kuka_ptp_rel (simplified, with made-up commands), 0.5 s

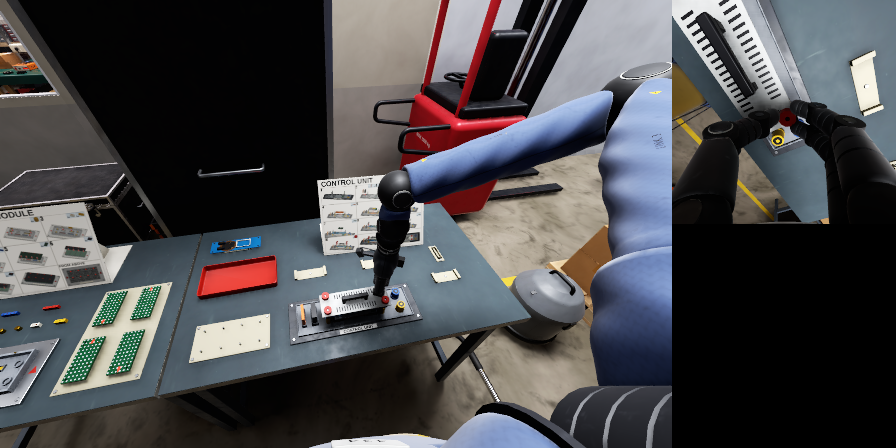R joints 104 47 -125 132 -66 -9 -160, 539 -247 102, 0 0 -100, 87 -50 0, 13, tips 0 -17 177, 15 17 178, -15 20 178. Torso joints 811. Base. Head -12 43. Camera 137 -24 781, 71 -14 -68, -20 -98 0

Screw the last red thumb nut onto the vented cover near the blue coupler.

PTP_REL {A1 -1.13, A2 0.27, A3 1.44, A4 -0.19, A5 -1.01, A6 -0.39, A7 51.42}
GRIP(0.0)
SET_thumb({thumb_x 0.0, thumb_y 11.1, thumb_z -5.1})
SET_index({index_x 0.0, index_y -6.7, index_z -3.0})
SET_middle({middle_x 0.0, middle_y -12.6, middle_z -3.7})
